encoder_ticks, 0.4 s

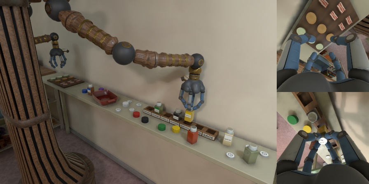R joints 85 64 -81 59 63 -84 48, 512 -853 1010, 0 0 -100, 27 -96 0, 27, tips 0 -23 178, 23 0 178, 0 24 178, -24 -1 179. L joints -75 -55 81 115 55 -97 100, 441 558 1036, 1 0 -100, 0 -100 0, 75, tips 0 47 179, 47 0 179, 0 -47 179, -47 0 179. Torso joints 574. Base. Camera -476 -1263 1531, 71 59 -39, 64 -77 1
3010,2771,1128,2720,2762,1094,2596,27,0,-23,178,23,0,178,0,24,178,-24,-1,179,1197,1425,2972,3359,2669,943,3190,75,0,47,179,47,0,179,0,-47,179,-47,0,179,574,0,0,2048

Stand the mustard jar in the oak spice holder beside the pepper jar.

3011,2766,1127,2721,2756,1100,2597,13,0,-12,173,7,0,170,-1,6,170,-6,-1,169,1197,1425,2971,3359,2669,943,3190,75,0,47,179,47,0,179,0,-47,179,-47,0,179,574,0,0,2048
